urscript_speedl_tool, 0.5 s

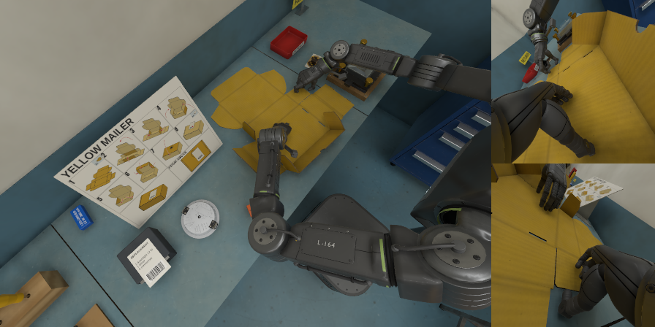R 220 797 652, -17 98 -6, -93 -17 -31, 28, tips 13 11 91, 13 67 91, 5 37 62, -8 34 55, -18 33 50. L 120 787 414, 1 100 3, -46 3 -89, 81, tips 13 9 102, 17 -89 104, 3 -90 105, -10 -90 102, -23 -88 86. Base. Camera 800, -3 93 38, 100 3 0

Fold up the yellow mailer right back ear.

speedl(in_tool([0.007, 0.013, 0.000, 0.00, 0.00, 0.00]), a=5) # right
rq_move(165) # right
set_thumb([0.000, 0.000, 0.000]) # right
set_index([0.000, 0.000, 0.000]) # right
set_middle([0.000, 0.000, 0.000]) # right
set_ring([0.000, 0.000, 0.000]) # right
set_little([0.000, 0.000, 0.000]) # right
speedl(in_tool([0.001, 0.000, 0.000, 0.00, 0.00, 0.00]), a=5) # left
rq_move(29) # left
set_thumb([0.000, 0.000, 0.000]) # left
set_index([0.000, 0.000, 0.000]) # left
set_middle([0.000, 0.000, 0.000]) # left
set_ring([0.000, 0.000, 0.000]) # left
set_little([0.000, 0.000, 0.000]) # left
set_base([0.000, 0.000, 0.000])
